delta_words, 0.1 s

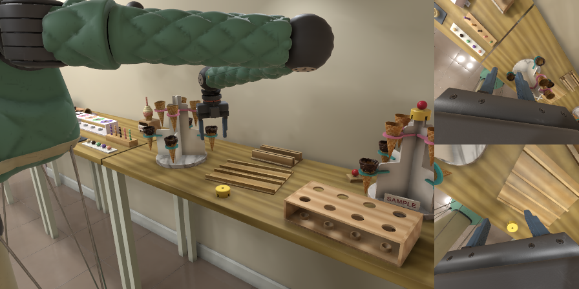R -30 377 1167, 0 100 0, 97 0 22, 73. L -362 131 1587, -1 100 0, 99 1 -14, 39. Base. Camera 555, -1 33 94, 100 4 0

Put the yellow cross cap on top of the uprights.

R right 10 down 39 near 52 tipaway 0 L right 0 B500500500
